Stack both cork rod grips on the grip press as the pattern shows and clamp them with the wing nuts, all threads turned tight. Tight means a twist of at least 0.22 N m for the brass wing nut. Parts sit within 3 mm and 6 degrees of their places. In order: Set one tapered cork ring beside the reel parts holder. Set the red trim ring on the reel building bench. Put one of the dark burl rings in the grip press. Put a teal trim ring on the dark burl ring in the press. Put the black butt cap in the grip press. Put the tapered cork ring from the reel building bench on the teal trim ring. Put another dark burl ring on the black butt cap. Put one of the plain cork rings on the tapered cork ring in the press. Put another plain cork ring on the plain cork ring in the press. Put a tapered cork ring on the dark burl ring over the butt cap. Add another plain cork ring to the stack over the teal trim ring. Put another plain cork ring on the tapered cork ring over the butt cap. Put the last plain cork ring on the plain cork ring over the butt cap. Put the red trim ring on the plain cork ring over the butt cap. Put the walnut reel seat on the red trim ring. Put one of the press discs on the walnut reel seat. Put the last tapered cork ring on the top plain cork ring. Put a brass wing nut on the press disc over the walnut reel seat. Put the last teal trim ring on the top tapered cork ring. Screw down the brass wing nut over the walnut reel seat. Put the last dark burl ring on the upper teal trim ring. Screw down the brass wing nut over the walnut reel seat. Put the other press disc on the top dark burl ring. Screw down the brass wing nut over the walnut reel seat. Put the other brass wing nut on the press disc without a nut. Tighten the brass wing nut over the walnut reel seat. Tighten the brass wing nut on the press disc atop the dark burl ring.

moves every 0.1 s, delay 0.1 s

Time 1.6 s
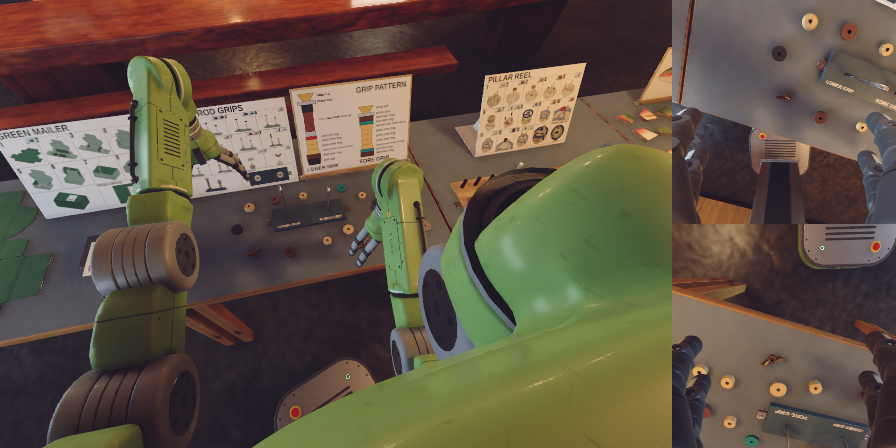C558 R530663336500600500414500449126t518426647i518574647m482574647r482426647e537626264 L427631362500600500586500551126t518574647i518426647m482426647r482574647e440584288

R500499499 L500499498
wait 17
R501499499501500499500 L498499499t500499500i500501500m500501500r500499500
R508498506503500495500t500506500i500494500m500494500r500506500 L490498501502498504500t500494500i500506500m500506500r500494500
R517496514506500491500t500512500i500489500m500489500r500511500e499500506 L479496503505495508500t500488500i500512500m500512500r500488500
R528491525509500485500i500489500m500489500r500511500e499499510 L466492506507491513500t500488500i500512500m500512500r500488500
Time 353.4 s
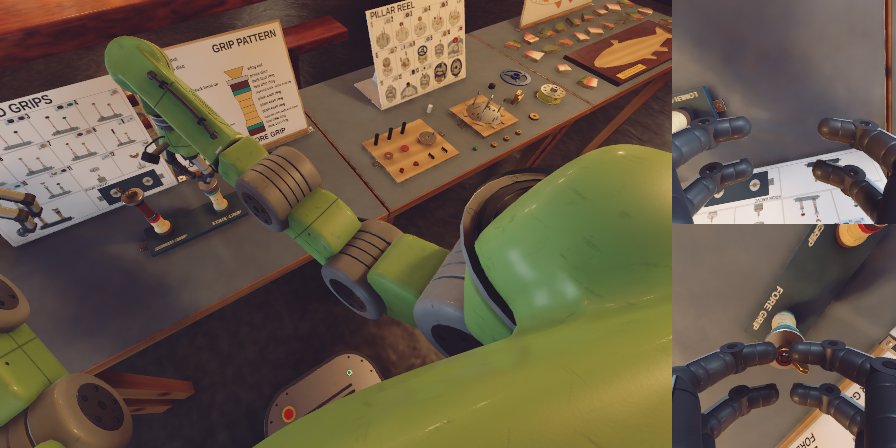C558 R423624362500600500404500529007t518488630i518512630m482512630r482488630e481579313 L348614317500600500404500474046t519531631i518469630m482469630r482531631e402571265

R502499499500442500500
R501499499500442500500
R502500499500442500500e497503502
R502499499501442500500e498500501
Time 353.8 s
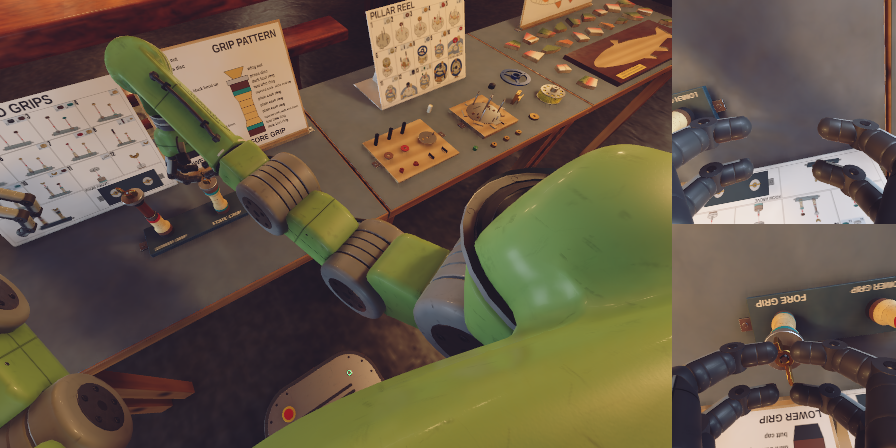C558 R423624362499600500413499450008t518488630i518512631m482512630r482488630e481583314 L348614317500600500404500474046t519531631i518469630m482469630r482531631e402571265

R502499499501442500500
R502499499500442500500
R502499499500442500500
R502499499501442500500
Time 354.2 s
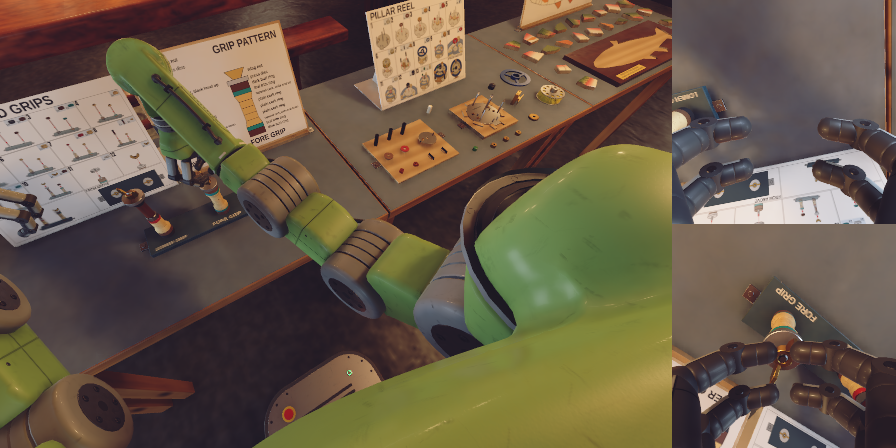C558 R423624362499600500478500403008t518488630i518512631m482512630r482488630e480584314 L348614317500600500404500474046t519531631i518469630m482469630r482531631e402572265

R502501499501445500500
R502510499500463500500
R502518499500487500500
R502515499500519500500
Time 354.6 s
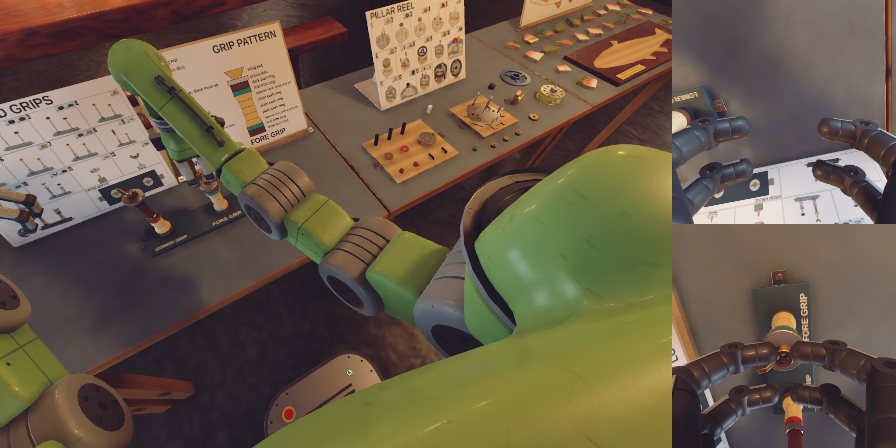C558 R423626362499600500547500412008t518488630i518512631m482512630r482488630e480588315 L348614317500600500404500474046t519531631i518469630m482469630r482531631e402572265

R502505499500541500500
R502499499500535500500
hold
Re504481497
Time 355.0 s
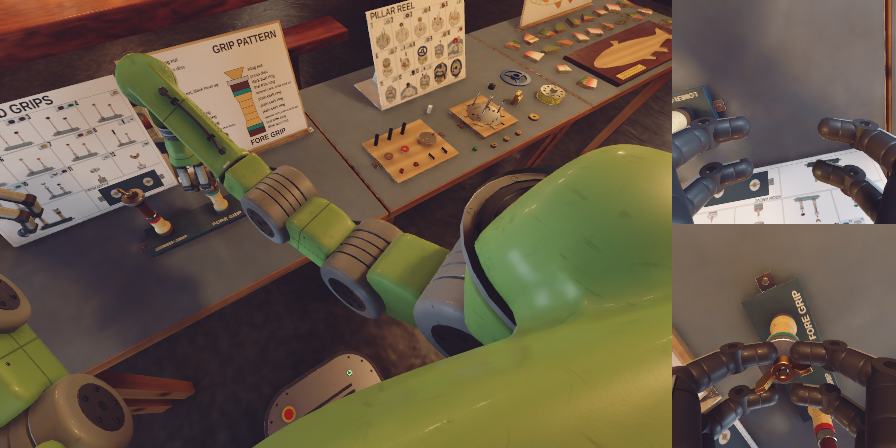C558 R423630362500600500512500401008t518488630i518512630m482512630r482488631e480589314 L348614317500600500404500474046t519531631i518469630m482469630r482531631e402572265

hold
Ri500499500
Re504482497
Re504482497
R503499499
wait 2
R503499500500524500500
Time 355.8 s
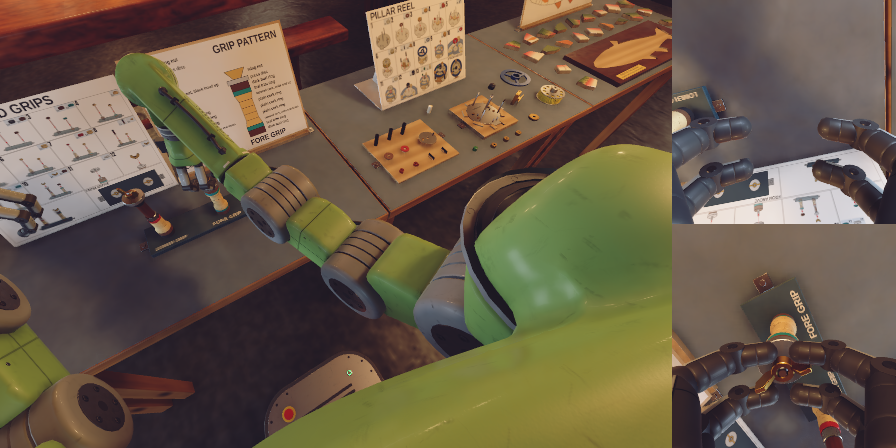C558 R423630362500600500510500401007t518488630i518512630m482512630r482488631e481589314 L348614317500600500404500474046t519531631i518469630m482469630r482531631e402572265

R503499499500548501500
R502499499500561501500i500501500
R502499499500561500500
R502498499500561500500
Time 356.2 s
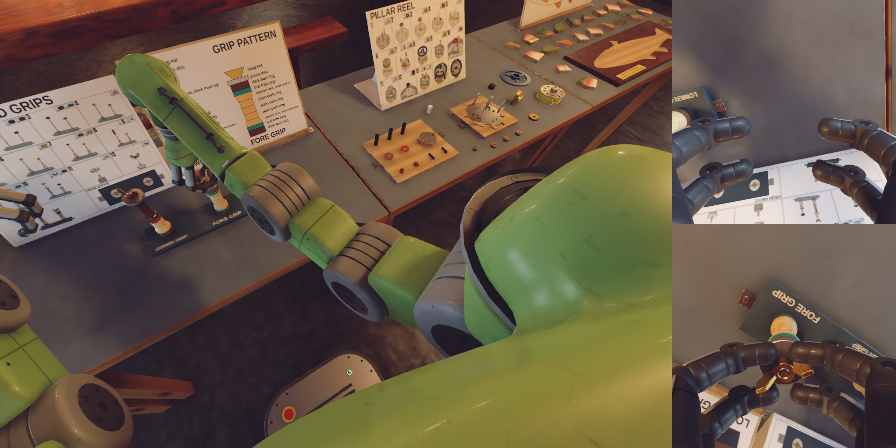C558 R423630362500600500449500414007t518488630i518512631m482512630r482488631e481587313 L348614317500600500404500474046t519531631i518469630m482469630r482531631e402572265

R502499499500561501500e500492500
R502499499500561501500
R502499499499561501500
R502499499499561501500
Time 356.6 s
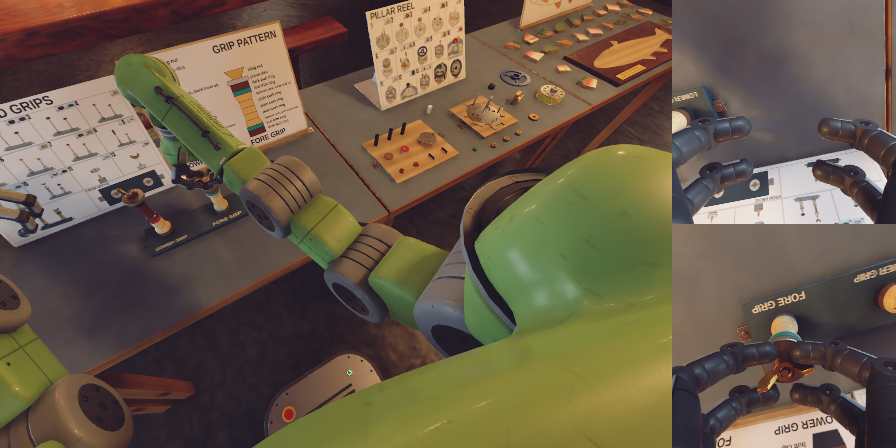C558 R423630362500600501401500483008t518488630i518512631m482512630r482488630e482583313 L348614317500600500404500474046t519531631i518469630m482469630r482531631e402572265

R502499499500561500500e501493501
R502499499500561500500e500499501
R502499499500561500500i500499500e500500501
R502499499500562501500r500499501e499499501
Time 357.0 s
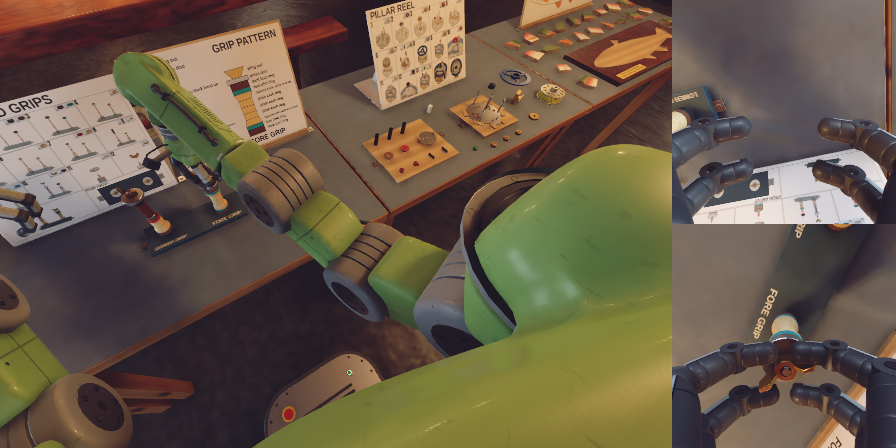C558 R423629362500600500423500564008t518488630i518513631m482512630r482488630e482579313 L348614317500600500404500474046t519531631i518469630m482469630r482531631e402571265

R502497499500556501500e499498502
R503489500500529500500
R503480500500498500500
R502483499500469500500
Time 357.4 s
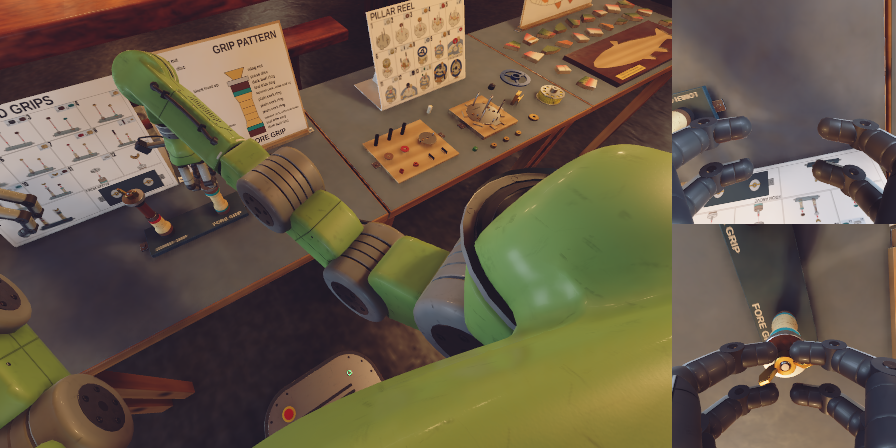C558 R423627362500600500471500596008t518488630i518512631m482512630r482488631e482578312 L348614317500600500404500474046t519531631i518469630m482469630r482531631e402572265

R502492499500452500500
R501499499500444500500r500500499
R501500499500442500500
R502500499500442500500
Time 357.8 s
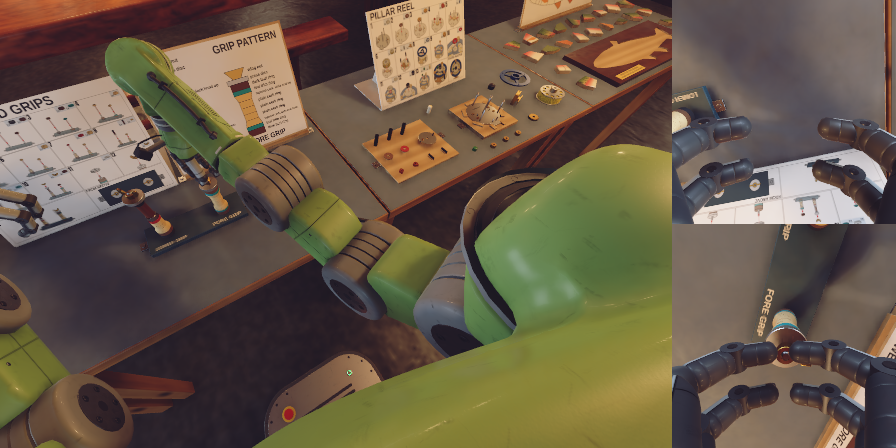C558 R423624362500600500418499557007t518488630i518512631m482512630r482488631e482578313 L348614317500600500404500474046t519531631i518469630m482469630r482531631e402572265

R502500499500442500500
R502499499500442500500
R502499499500442500500
R502499499501442500500
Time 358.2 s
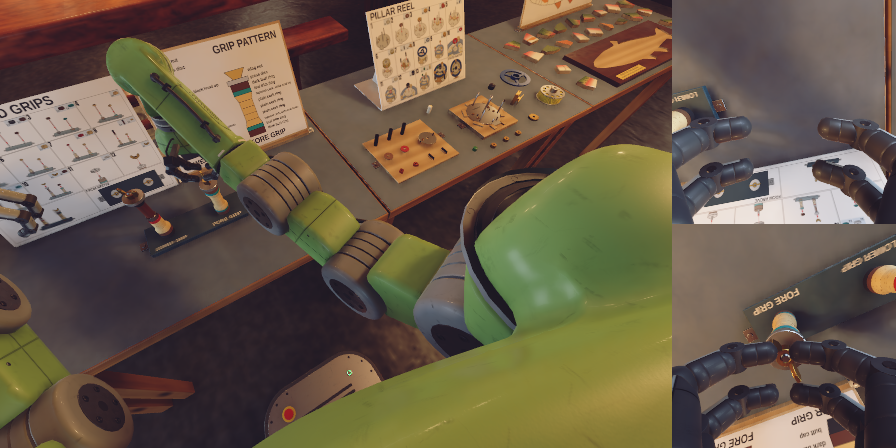C558 R423624362500600500402500478007t518488630i518512631m482512630r482488630e481582314 L348614317500600500404500474046t519531631i518469630m482469630r482531631e402572265

R502499499501443500500e497504502
R502499499500443500500e498499502
R502499499500442500500e498497501
R502499499500442500500
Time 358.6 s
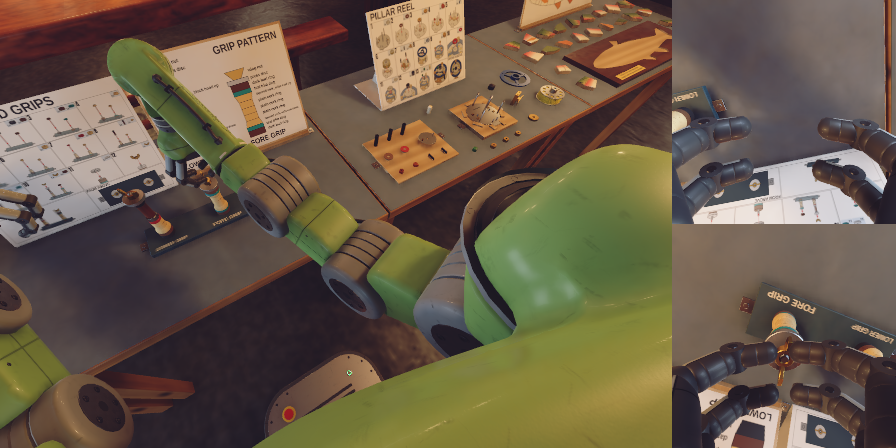C558 R423625362500600500449500414007t518488630i518512631m482512630r482488630e481584314 L348615317500600500404500474046t519531631i518469630m482469630r482531631e402572265

R502499499501442500500
R502499499501442500500
R501501499501446500500
R501510499500463500500
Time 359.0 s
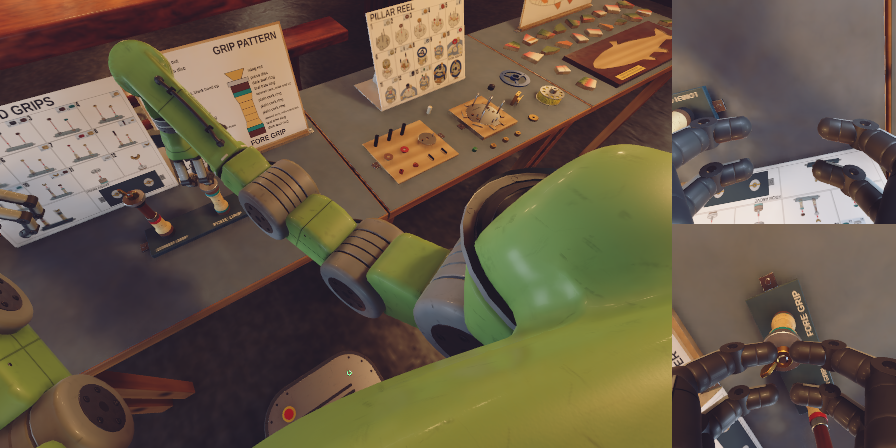C558 R423625362500600500528500404007t518488630i518512631m482512630r482488630e480586314 L348615317500600500404500474046t519531631i518469630m482469630r482531631e402572265

R502518499500486500500
R503515499500519500500
R502505499500545501500
R502499499500558501500
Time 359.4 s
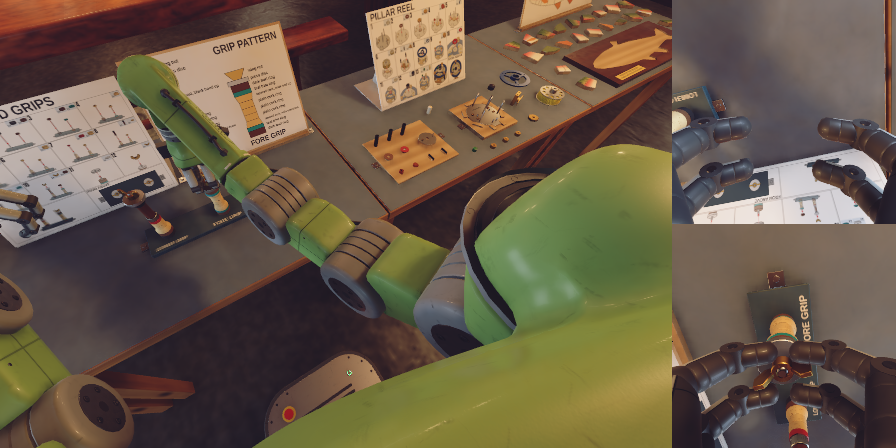C558 R423631362500600500532500405007t518488630i518512631m482512630r482488630e480590314 L348615317500600500404500474046t519531631i518469630m482469630r482531631e402572265

R502499499500562500500
R502499500500562500500r500500501
R502499500500561500500
R503499500500561501500
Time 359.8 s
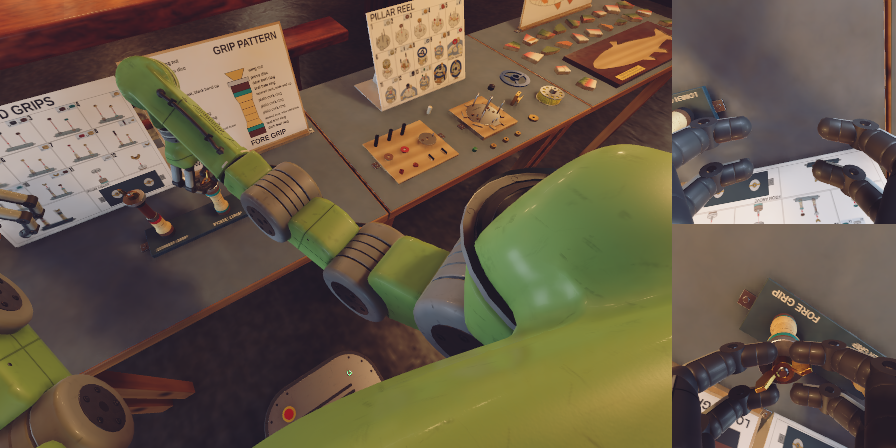C558 R423631362500600501449500414007t518488630i518512631m482512630r482488630e481586313 L348615317500600500404500474046t519531631i518469630m482469630r482531631e402572265

R503499499500561501500
R503499499499561501500
R502499499499561501500e500489501 Le499501502
R502499499500561500500e498496501
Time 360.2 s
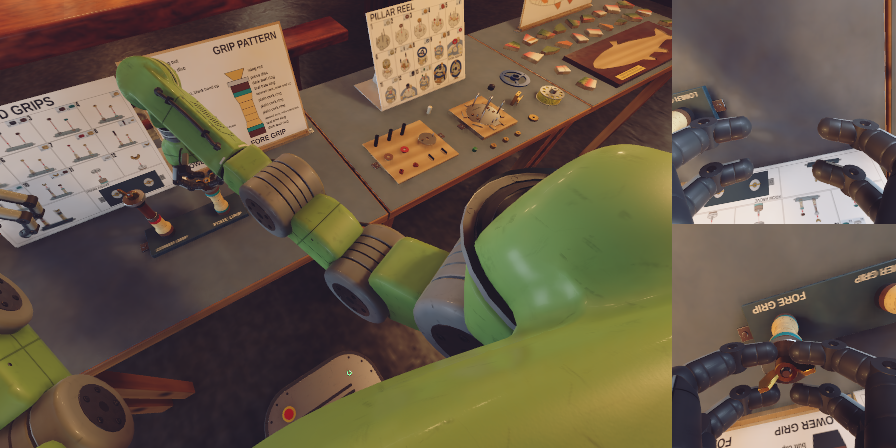C558 R423630362500600500401500483007t518488630i518512631m482512630r482489631e482581313 L348615317500600500404500474046t519531631i518469630m482469630r482531631e402572265

R501499499500561500500r500498500e497500501
R501499499500561501500
R502499499500561501500e501498501
R503499499500561501500i500501500e500501502
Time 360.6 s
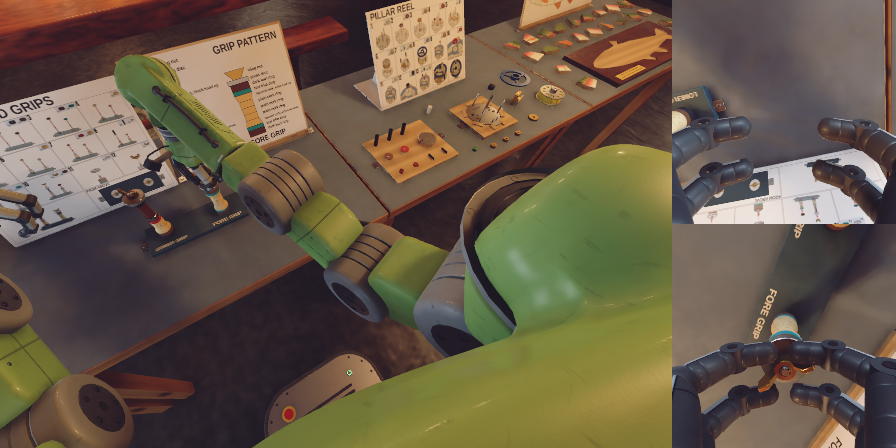C558 R423630362500600500423499564007t518488630i518511631m482512630r482488631e482579312 L348614317500600500404500474046t519531631i518469630m482469630r482531631e402572265

R502497499500556500500e499501502
R502488500500530500500r500501500
R502481500500498500500r500501500
R502483499500469501500
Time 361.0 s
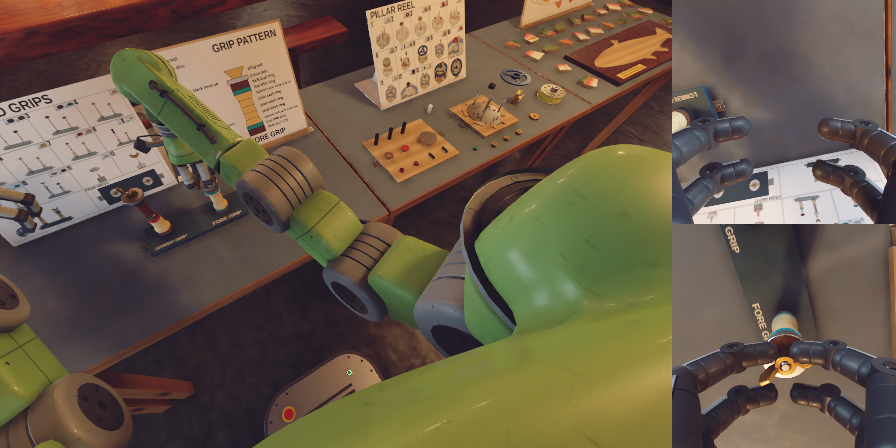C558 R423626362500600501471499596008t518488630i518512631m482512630r482487631e482578312 L348614317500600500404500474046t519531631i518469630m482469630r482531631e402571265

R502493499500451500500
R502500499500443500500
R501500499500442500500
R502500499500443500500
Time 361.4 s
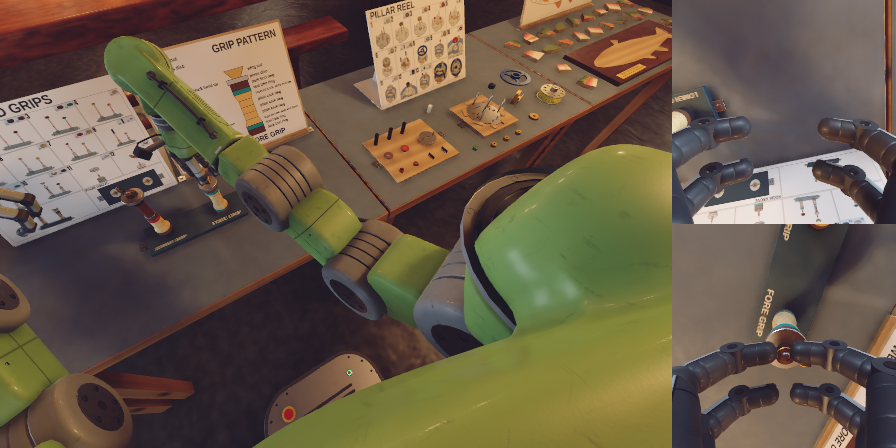C558 R423624362499600500417499556008t518488630i518512631m482512630r482488631e482578313 L348614317500600500404500474046t519531631i518469630m482469630r482531631e402571265

R502499499500443500500
R502499499500442500500
R502499499501442500500
R502499499501442500500
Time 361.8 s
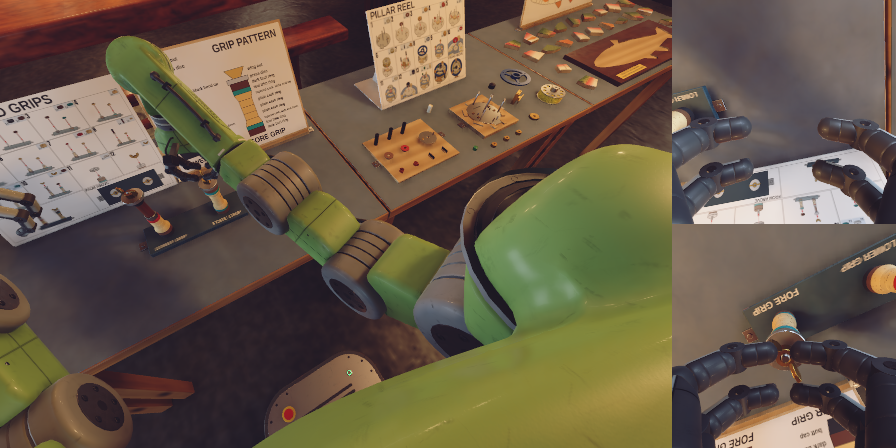C558 R423624362499600500402499478008t518488630i518512631m482512630r482488631e481582314 L348614317500600500404500474046t519531631i518469630m482469630r482531631e402571265

R502499499501443499500e497501502
R502499499500442499500e498497501
R502499499500442500500e498497501
R502500499500442500500e499500501
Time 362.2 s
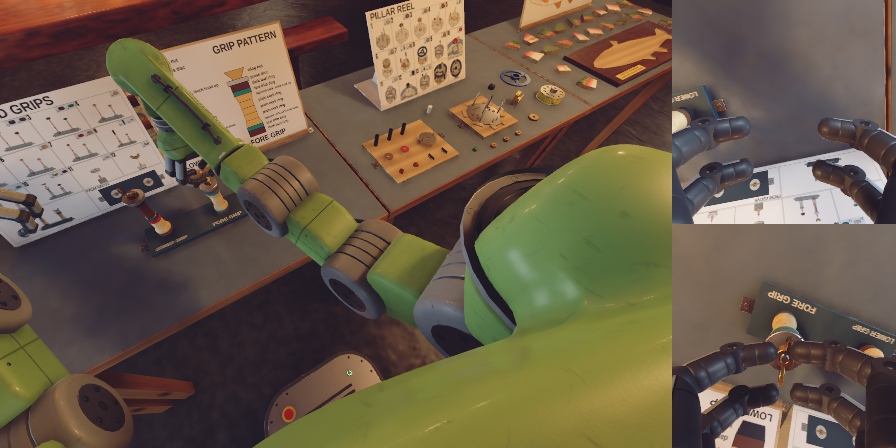C558 R423625362500600500458500409008t518488630i518512631m482512630r482488631e481584314 L348614317500600500404500474046t519531631i518469630m482469630r482531631e402572265

R502499499501442500500e498500501
R502499499501442500500e498500501
R502500499500445500500
R502510499500463500500
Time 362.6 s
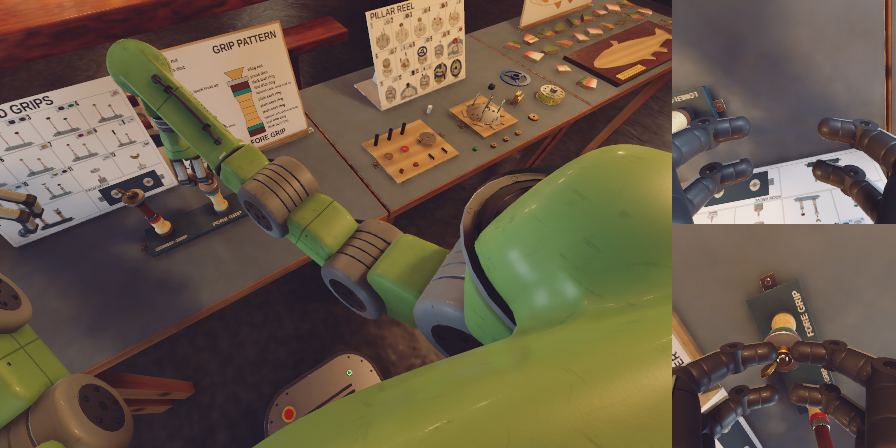C558 R423625362500600501528501404008t518488630i518512631m482512630r482488631e481584314 L348614317500600500404500474046t519531631i518469630m482469630r482531631e402572265

R502518500500486500500
R502515499500519500500
R501505499500541501500
R502500499500534501500
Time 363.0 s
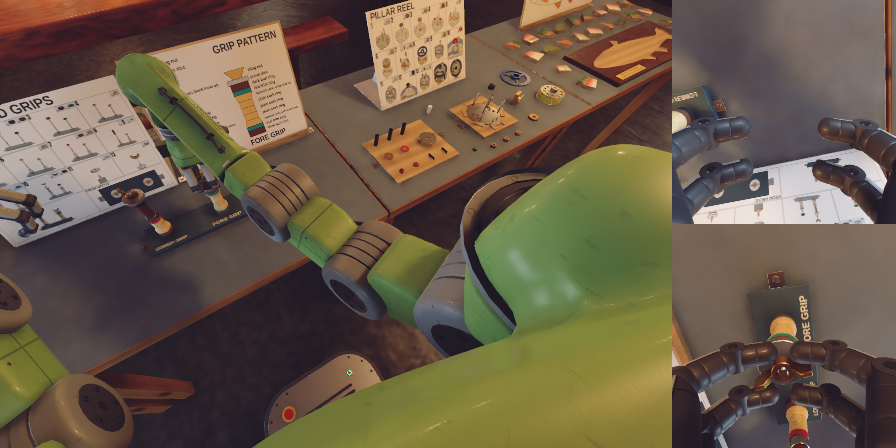C558 R423630362500600500532500405008t518488630i518512631m482512630r482488631e481588314 L348614317500600500404500474046t519531631i518469630m482469630r482531631e402572265

R502499499500515500500
R503499500500503500500
hold
R502499499500504500500
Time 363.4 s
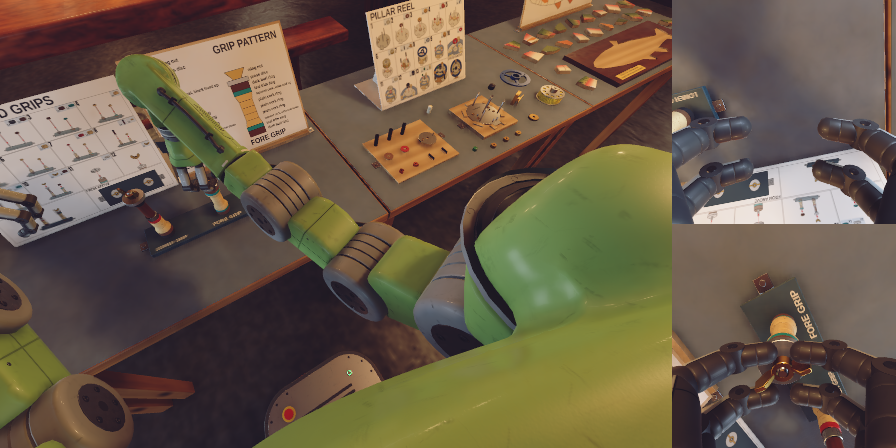C558 R423630362500600500510500401008t518488630i518512631m482512630r482488630e481586314 L348614317500600500404500474046t519531631i518469630m482469630r482531631e402572265

R502499499500524500500
R502499499500546500500
R503499499500558501500r500499500
R502499499500560501500
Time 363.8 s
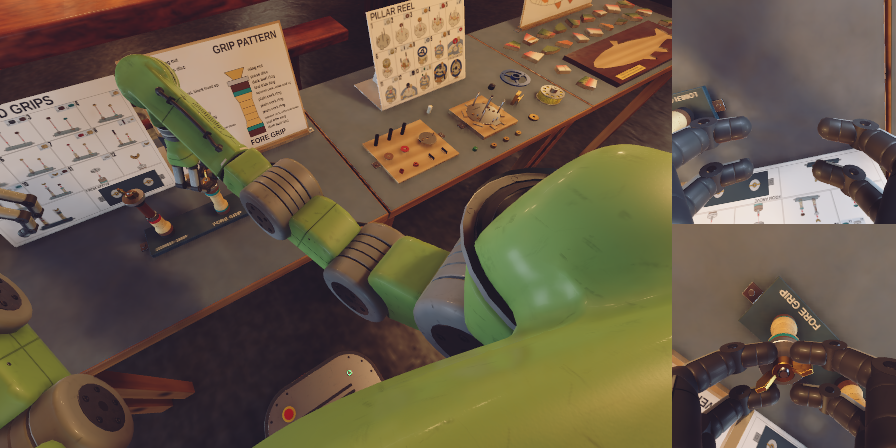C558 R423630362500600500468500405008t518488630i518512631m482512630r482489630e482585313 L348614317500600500404500474046t519531631i518469630m482469630r482531631e402572265

R502499499500561501500
R502499500500561500500r500499501e499490501
R502499499499561500500e498496502
R502499499499561501500e498500502
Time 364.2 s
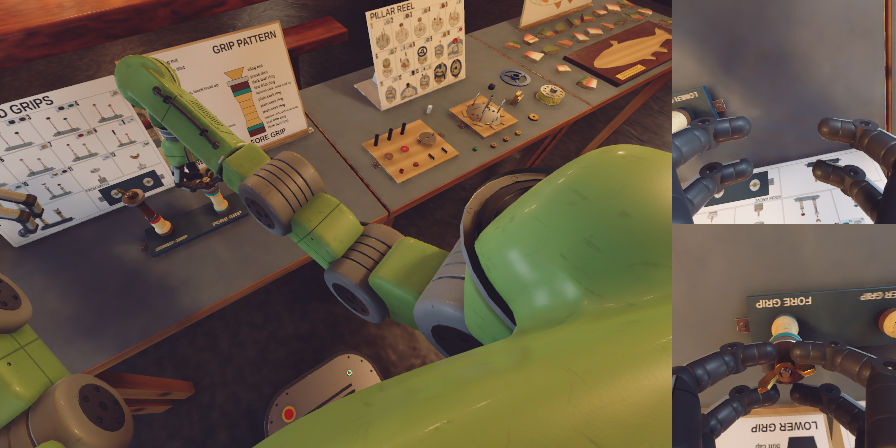C558 R423630362500600501407500462008t518488630i518512631m482512630r482488630e482580312 L348614317500600500404500474046t519531631i518469630m482469630r482531631e402572265

R502499499500561501500r500499501e499501501
R502499499500562501500
R502499499500561500500e499498501 Le499499502
R502499499500561500500r500499500e500499502
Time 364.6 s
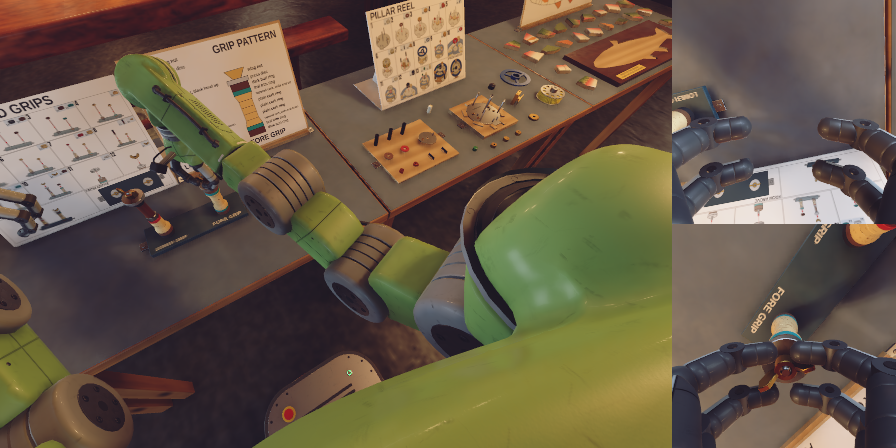C558 R423630362500600500411499546008t518488630i518512631m482512630r482488631e483579312 L348614317500600500404500474046t519531631i518469630m482469630r482531631e402572265

R502499499500561500500i500499500e500500502
R502497500500556501500
R502489500500530501500
R502481500500498500500
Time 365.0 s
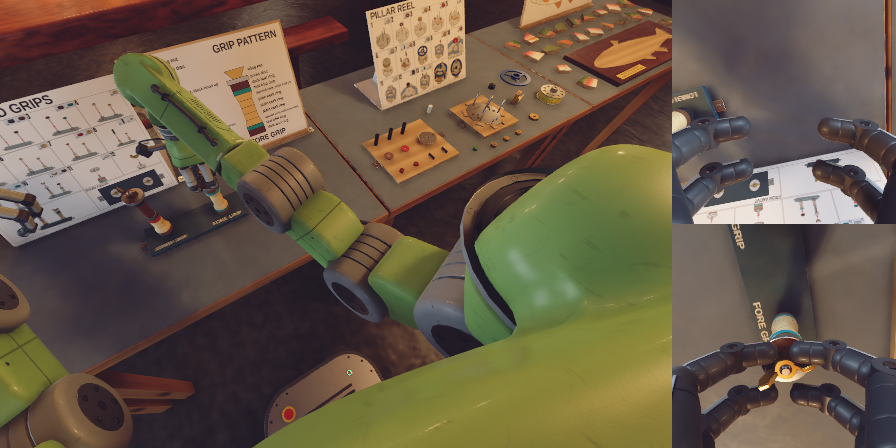C558 R423629362500600500471500596008t518488630i518512631m482512630r482487631e483578312 L348614317500600500404500474046t519531631i518469630m482469630r482531631e402571265

R502483499500469500500r500501499
R502493498500451500500
R502499499500443500500r500501500
R502500499500442500500
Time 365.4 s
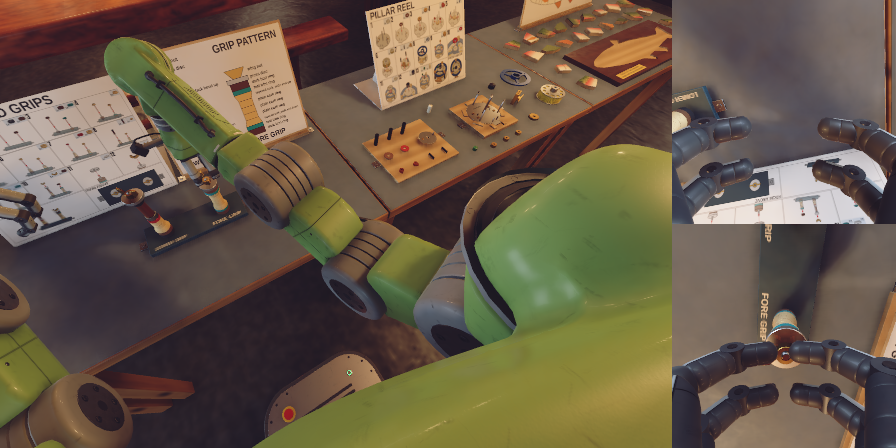C558 R423624362500600500431499572007t518488630i518512631m482512630r482488630e482576313 L348614317500600500404500474046t519531631i518469630m482469630r482531631e402571265

R502499500500442500500
R502500499500442500500
R502499499500442500500
R502499499500442500500
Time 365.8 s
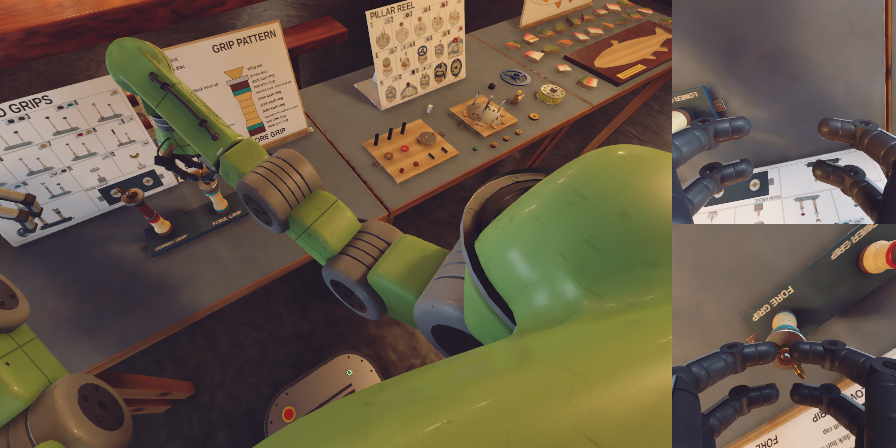C558 R423624362499600500400499499007t518488630i518512631m482512630r482488631e482580313 L348614317500600500404500474046t519531631i518469630m482469630r482531631e402571265

R501499499501442500500
R502499499501442500500
R502500499500442500500e498503502
R502499499500443500500
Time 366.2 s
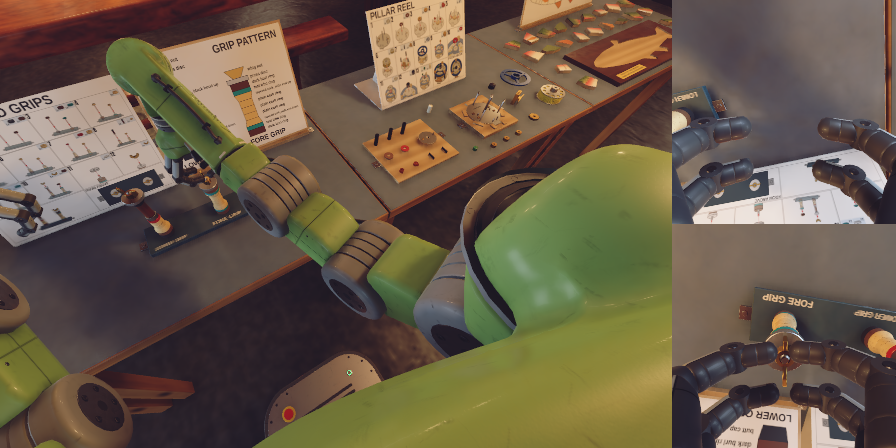C558 R423624362499600500433500426007t518488630i518512631m482512630r482488631e481583314 L348614317500600500404500474046t519531631i518469630m482469630r482531631e402571265

R502499499501443500500
R502499499501442500500
R501499499500442500500
R501501499500445500500
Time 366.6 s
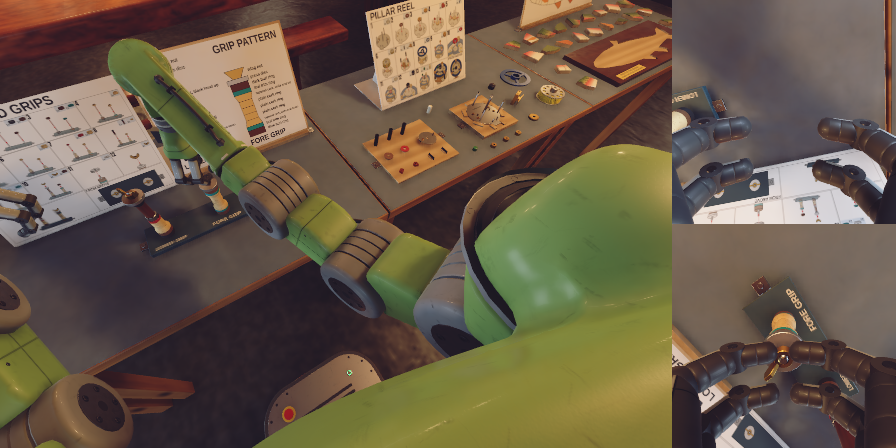C558 R423625362499600500508500400007t518488630i518512631m482512630r482488631e480586314 L348614317500600500404500474046t519531631i518469630m482469630r482531631e402572265

R502510499501463500500
R503518499501487500500
R502514499500519500500
R502505499500545500500
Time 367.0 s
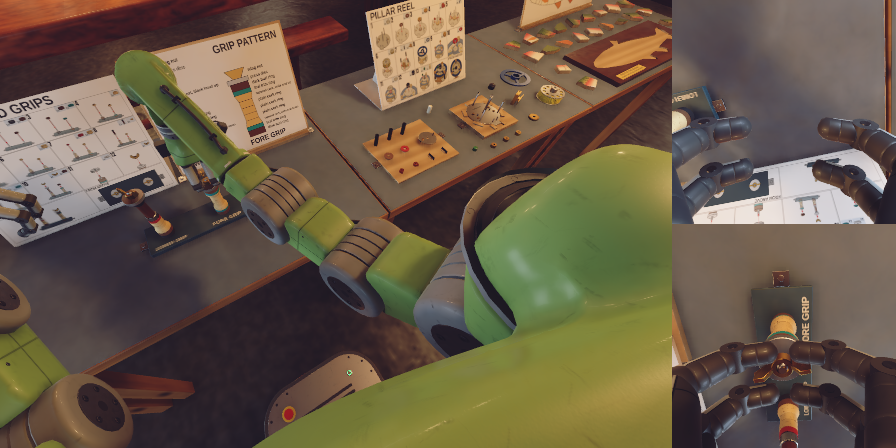C558 R423629362500600500546501411007t518488630i518512631m482512630r482488631e480590314 L348614317500600500404500474046t519531631i518469630m482469630r482531631e402572265

R502500499500558500500
R502499499500561501500
R502499499500562501500
R503499499499561501500
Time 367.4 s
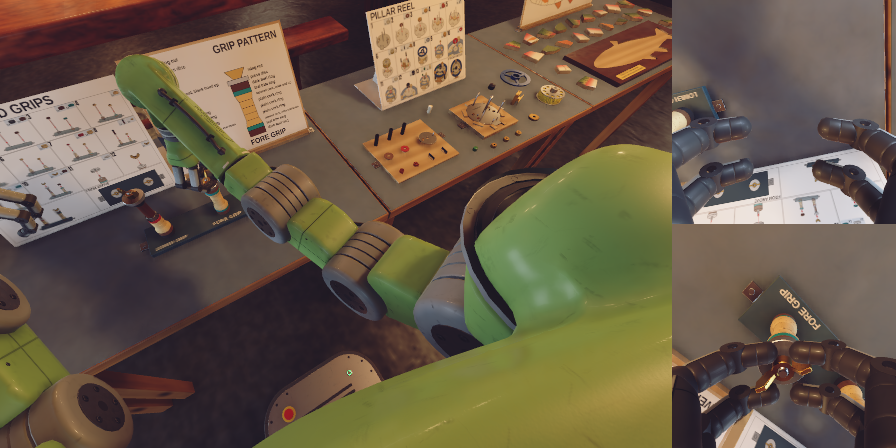C558 R423630362500600501469500405007t518488630i518512631m482512630r482488631e481588314 L348614317500600500404500474046t519531631i518469630m482469630r482531631e402571265

R503499499499561500500
R503499500500561500500
R502499499500561500500r500499500
R502499499500562501500
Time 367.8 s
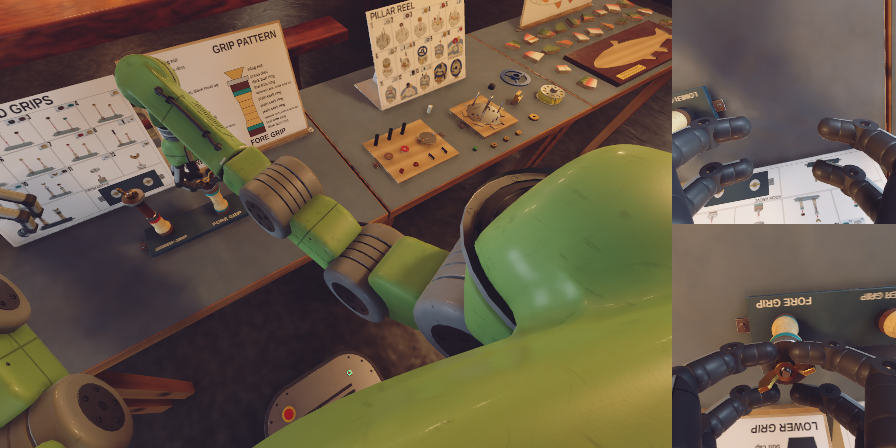C558 R423630362500600500407500462007t518488630i518512631m482512630r482489631e482583313 L348614317500600500404500474046t519531631i518469630m482469630r482531631e402571265

R502499499500561501500r500498500e500492500
R502499499500561501500e499498501
R502499499500561501500e498500502
R502499499500561501500e498500502
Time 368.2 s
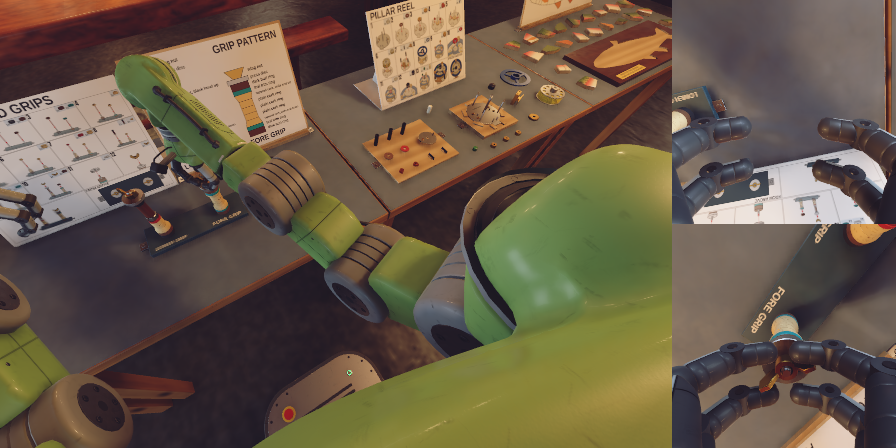C558 R423630362500600501411499546007t518488631i518512631m482512630r482488630e482580312 L348614317500600500404500474046t519531631i518469630m482469630r482531631e402571265

R502499499499561500500e498499502
R502497500499555500500i500501500
R502489500500529500500r500501500
R502480500501498501500
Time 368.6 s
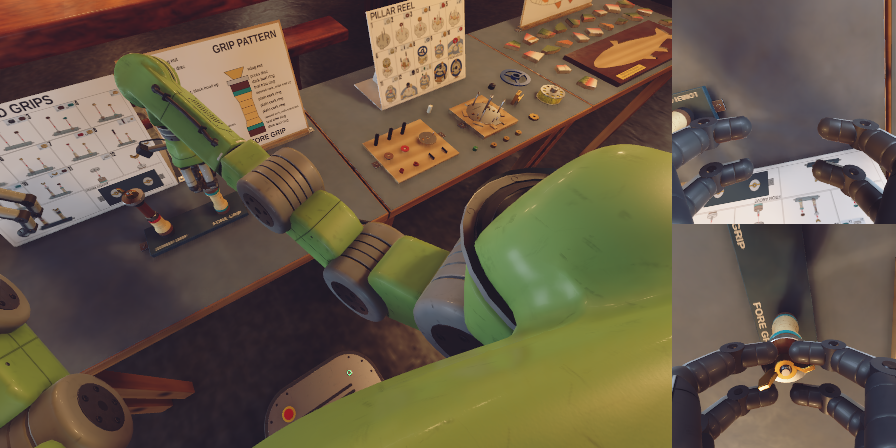C558 R423629362500600500471500596008t518488631i518512631m482512630r482487631e482579313 L348614317500600500404500474046t519531631i518469630m482469630r482531631e402571265

R502483499501469501500i500500499
R502493498500452500500
R502499499500444499500
R501499499500442500500
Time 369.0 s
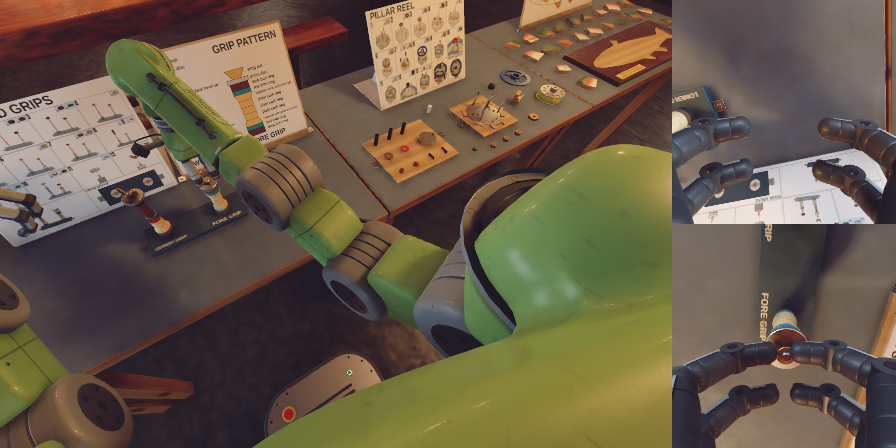C558 R423624362500600501431499572008t518488630i518512630m482512630r482488630e482577313 L348614317500600500404500474046t519531631i518469630m482469630r482531631e402571265

R501500499500442500500
R502500499500443500500i500500501
R502499499500443500500
R502499500500442500500
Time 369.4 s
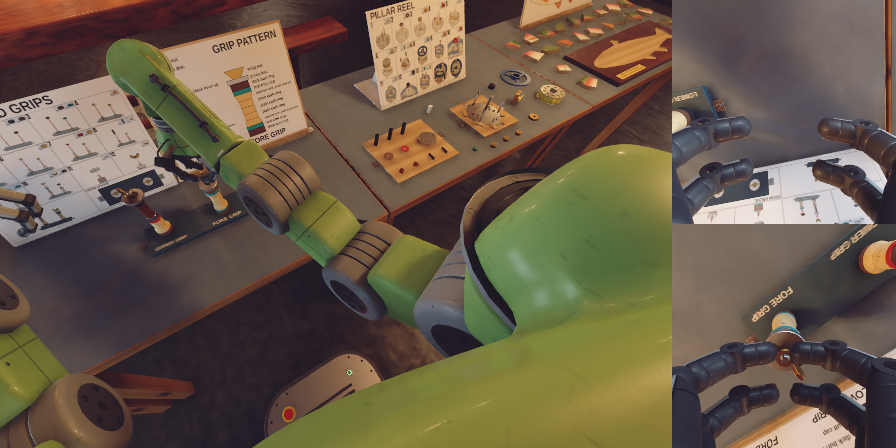C558 R423625362499600500401499489008t518488630i518512631m482512630r482488630e481581313 L348614317500600500404500474046t519531631i518469630m482469630r482531631e402571265

R502499499501442500500
R502499499501442500500
R502499499500442500500e497502502
R502499499500442499500e497498502
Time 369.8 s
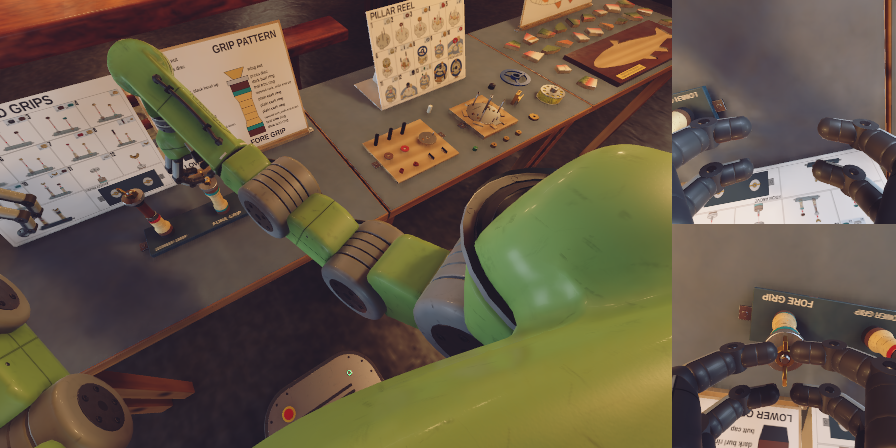C558 R423625362499600500433500426008t518488630i518512631m482512630r482488630e481584314 L348614317500600500404500474046t519531631i518469630m482469630r482531631e402571265

R502499499501442500500e498497501
R502500499501442500500
R502499499500442500500
R502501499500446500500
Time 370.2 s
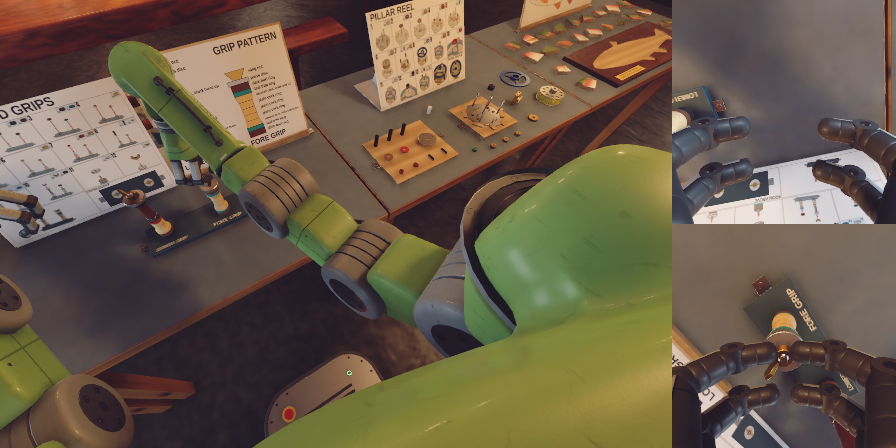C558 R423626362500600500508500400008t518488630i518512631m482512630r482488630e481585314 L348615317500600500404500474046t519531631i518469630m482469630r482531631e402572265

R502509499500463500500
R502518499500486500500
R502515499500519500500
R502505500501541501500
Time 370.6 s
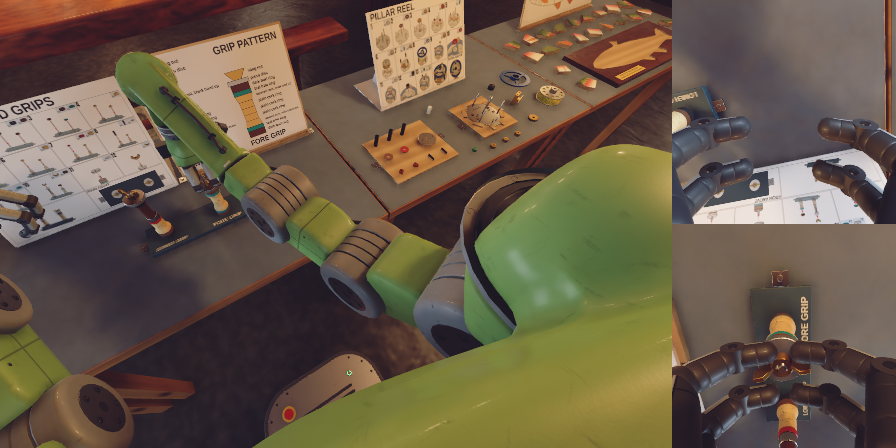C558 R423630362500600500547500412008t518488630i518512631m482512630r482488630e480589314 L348615317500600500404500474046t519531631i518469630m482469630r482531631e402572265

R502499499501535501500
R502499499500515500500
R502499499r500499500
hold
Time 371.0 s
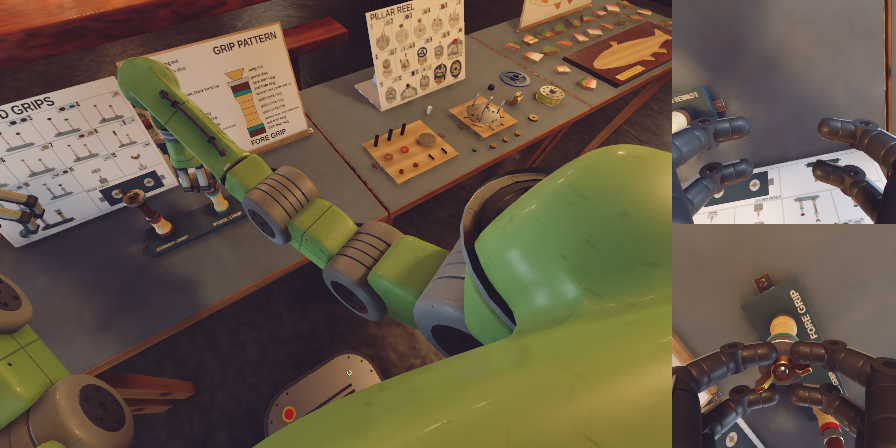C558 R423631362500600500510500401008t518488630i518512631m482512630r482488630e481589314 L348615317500600500404500474046t519531631i518469630m482469630r482531631e402572265

R503499499500504500500
R502499499500524500500
R502499499500546501500
R502499500500559501500
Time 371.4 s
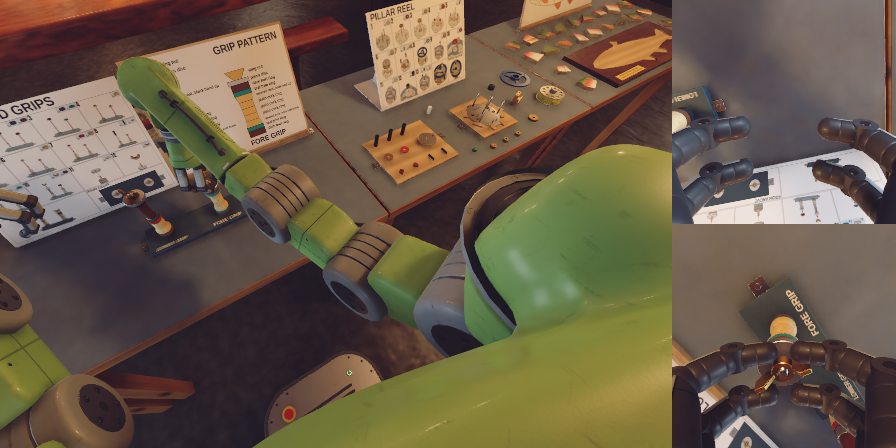C558 R423631362500600500489500401008t518488630i518512631m482512630r482488630e481588313 L348615317500600500404500474046t519531631i518469630m482469630r482531631e402572265

R503499500500561501500r500499501
R503499499499561500500
R502499499499561500500e500490501
R502499499500561501500
